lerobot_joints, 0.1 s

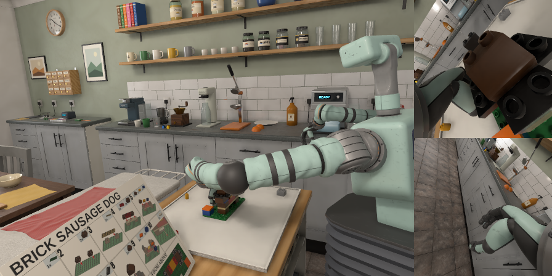R joints 48 77 -30 124 87 -111 113, 488 -323 996, 3 0 -100, 90 -43 2, 40, tips 13 13 104, 20 66 105, 5 66 105. L joints 62 66 -61 79 132 -64 -41, 551 273 868, 1 -1 -100, -33 94 -1, 0, tips 14 -33 90, 16 -42 91, 5 -37 62. Torso joints 234. Base. Camera -249 1011 1385, 73 -65 -22, -67 -74 -6
{"right_j1.pos": 47.9, "right_j2.pos": 76.8, "right_j3.pos": -30.2, "right_j4.pos": 124.1, "right_j5.pos": 87.2, "right_j6.pos": -111.3, "right_j7.pos": 112.9, "right_grip.pos": 50, "right_thumb_x.pos": 12.5, "right_thumb_y.pos": 12.6, "right_thumb_z.pos": 104.2, "right_index_x.pos": 19.7, "right_index_y.pos": 65.7, "right_index_z.pos": 105.2, "right_middle_x.pos": 5.0, "right_middle_y.pos": 65.6, "right_middle_z.pos": 105.1, "left_j1.pos": 61.7, "left_j2.pos": 65.7, "left_j3.pos": -60.8, "left_j4.pos": 79.0, "left_j5.pos": 131.9, "left_j6.pos": -64.2, "left_j7.pos": -40.9, "left_grip.pos": 0, "left_thumb_x.pos": 14.3, "left_thumb_y.pos": -32.9, "left_thumb_z.pos": 90.3, "left_index_x.pos": 16.2, "left_index_y.pos": -42.2, "left_index_z.pos": 91.3, "left_middle_x.pos": 5.3, "left_middle_y.pos": -36.8, "left_middle_z.pos": 62.3, "t1.pos": 234.4, "forward.pos": 0.0, "left.pos": 0.0, "turn_left.pos": 0.0}

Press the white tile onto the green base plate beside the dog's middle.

{"right_j1.pos": 47.7, "right_j2.pos": 77.1, "right_j3.pos": -30.1, "right_j4.pos": 124.3, "right_j5.pos": 87.2, "right_j6.pos": -111.2, "right_j7.pos": 113.0, "right_grip.pos": 50, "right_thumb_x.pos": 12.4, "right_thumb_y.pos": 12.7, "right_thumb_z.pos": 104.2, "right_index_x.pos": 19.7, "right_index_y.pos": 66.1, "right_index_z.pos": 105.2, "right_middle_x.pos": 4.9, "right_middle_y.pos": 65.7, "right_middle_z.pos": 105.0, "left_j1.pos": 63.4, "left_j2.pos": 67.3, "left_j3.pos": -62.0, "left_j4.pos": 80.7, "left_j5.pos": 132.9, "left_j6.pos": -64.3, "left_j7.pos": -39.8, "left_grip.pos": 0, "left_thumb_x.pos": 14.3, "left_thumb_y.pos": -30.9, "left_thumb_z.pos": 90.3, "left_index_x.pos": 15.2, "left_index_y.pos": -47.2, "left_index_z.pos": 91.3, "left_middle_x.pos": 5.2, "left_middle_y.pos": -36.9, "left_middle_z.pos": 62.5, "t1.pos": 234.9, "forward.pos": 0.0, "left.pos": 0.0, "turn_left.pos": 0.0}
